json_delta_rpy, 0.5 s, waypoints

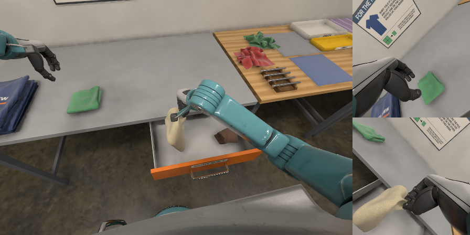R 471 -113 935, 5 0 -100, 99 10 5, 1, tips 16 32 125, 22 50 125, 5 47 125. L 618 307 1073, 7 0 -100, -100 1 -7, 36, tips 15 -22 124, 21 -72 125, 4 -72 126. Base. Head -12 54. Camera 125 -15 1396, 57 -12 -81, -20 -98 0

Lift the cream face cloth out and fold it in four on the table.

{"right": {"position": {"x": 0.2, "y": 26.7, "z": 156.8}, "rotation": {"roll": 0.8, "pitch": -8.5, "yaw": 5.1}, "grip": 0.00, "thumb": {"thumb_x": 3.9, "thumb_y": 41.7, "thumb_z": -21.0}, "index": {"index_x": -4.9, "index_y": -28.2, "index_z": -16.1}, "middle": {"middle_x": -0.2, "middle_y": -12.2, "middle_z": -7.4}}, "left": {"position": {"x": -26.9, "y": -75.6, "z": -31.6}, "rotation": {"roll": -0.4, "pitch": -7.9, "yaw": -17.2}, "grip": 0.52, "thumb": {"thumb_x": 0.0, "thumb_y": 7.0, "thumb_z": 0.0}, "index": {"index_x": 0.0, "index_y": -7.0, "index_z": 0.0}, "middle": {"middle_x": 0.0, "middle_y": -7.0, "middle_z": 0.0}}, "base": {"forward": 0.1, "left": 0.0, "turn_left": 0.0}, "head": {"pan": 0.1, "tilt": 0.0}}
